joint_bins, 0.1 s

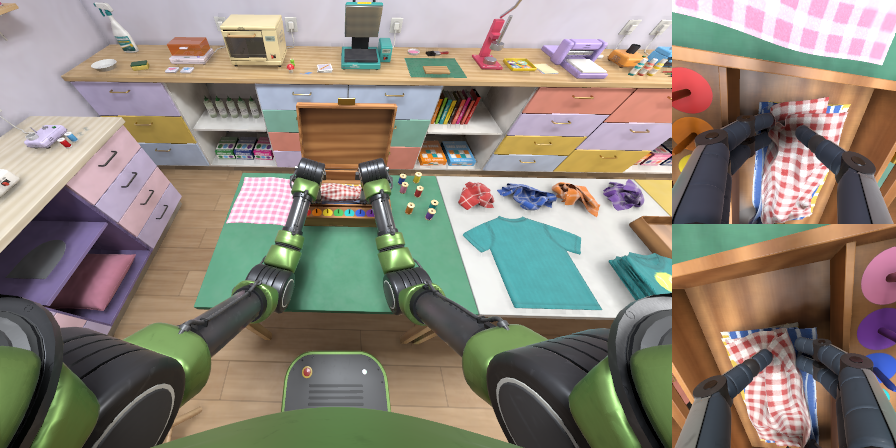R joints -12 29 81 -13 -64 -163, 723 -115 844, 14 0 -99, -99 8 -14, 24, tips 0 -21 146, 12 20 146, -12 20 147. L joints -15 31 79 -13 -63 -163, 725 76 844, 14 0 -99, 99 2 14, 24, tips 0 21 145, 12 -20 146, -12 -20 146. Torso joints 538. Base. Head 0 55. Camera 107 0 1532, 57 0 -82, 0 -100 0

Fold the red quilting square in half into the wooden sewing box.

128 128 129 128 127 128 48 128 128 128 128 128 128 128 128 128 128 128 130 128 127 127 48 128 128 128 128 128 128 128 128 128 128 128 128 128 128 128
